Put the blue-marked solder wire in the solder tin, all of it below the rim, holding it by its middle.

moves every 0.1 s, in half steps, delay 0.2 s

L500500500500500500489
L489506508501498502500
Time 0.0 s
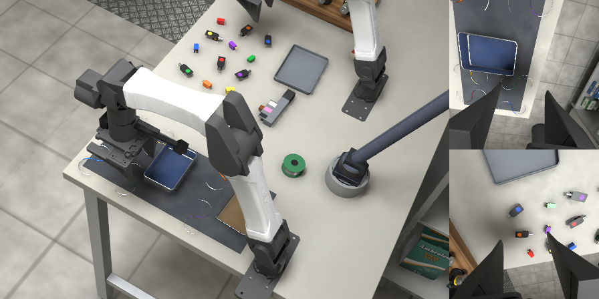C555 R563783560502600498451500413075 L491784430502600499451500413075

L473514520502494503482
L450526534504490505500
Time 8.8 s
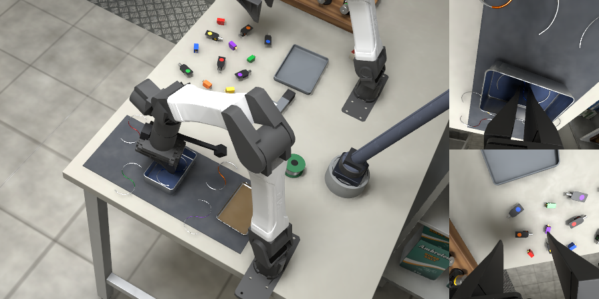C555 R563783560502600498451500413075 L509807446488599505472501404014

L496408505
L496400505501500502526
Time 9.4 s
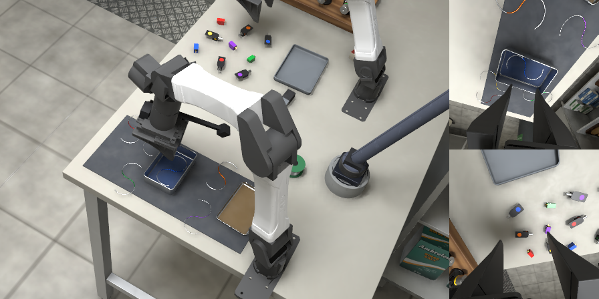C555 R563783560502600498451500413075 L508787446488599505471501404040

hold
hold
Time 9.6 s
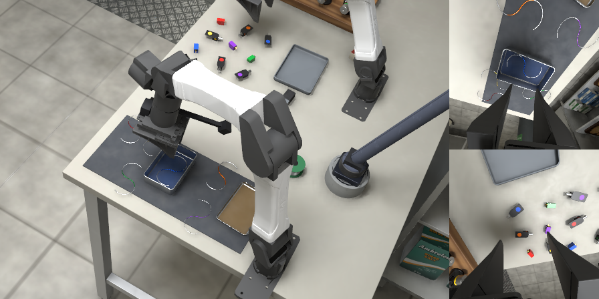C555 R563783560502600498451500413075 L509786446489599504471501404040

hold
hold
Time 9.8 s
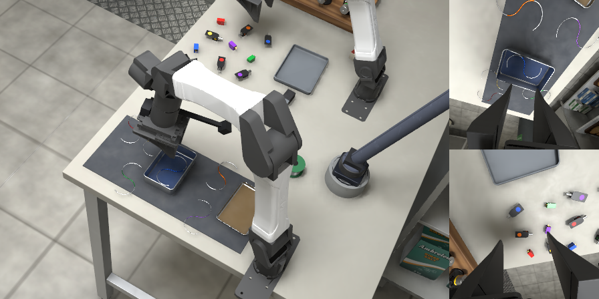C555 R563783560502600498451500413075 L509786446489599504471501404040

hold
hold
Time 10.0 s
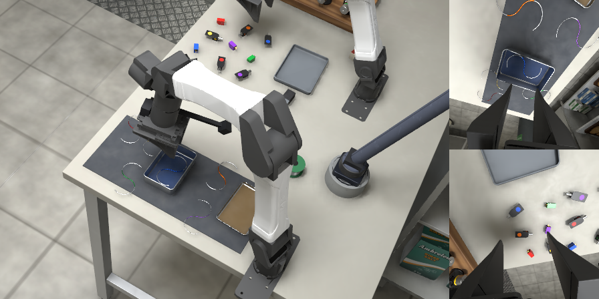C555 R563783560502600498451500413075 L509786446489599504471501404040

hold
hold
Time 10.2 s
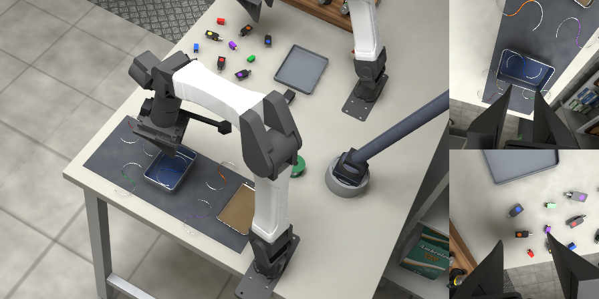C555 R563783560502600498451500413075 L509786446489599504471501404040

hold
hold
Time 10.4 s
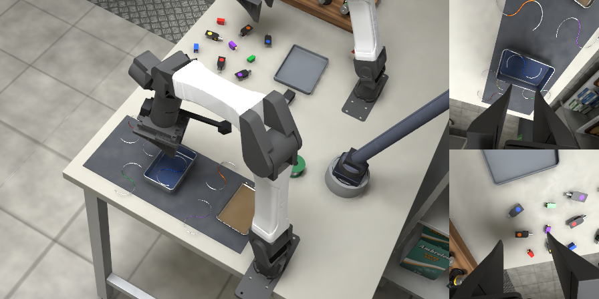C555 R563783560502600498451500413075 L509786446489599504471501404040

done
